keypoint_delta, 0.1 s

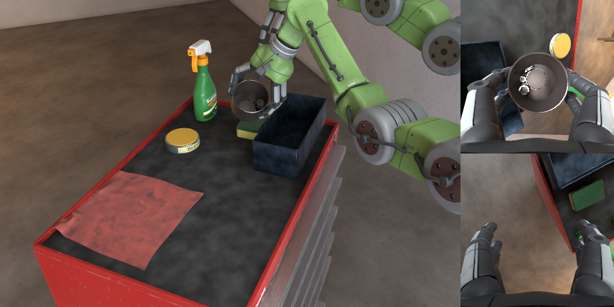R 133 451 1185, 0 100 0, -76 0 -65, 126, tips 18 -74 147, 18 74 147, -18 74 147, -18 -74 147. L 28 497 936, -45 87 19, -74 -48 46, 71, tips 18 45 147, 18 -42 147, -18 -43 147, -18 44 147. Camera 1606, -2 57 82, 100 4 0

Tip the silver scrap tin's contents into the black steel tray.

R500500500 L512496504508511475501494520t500492500i500514499m500514499r500486499
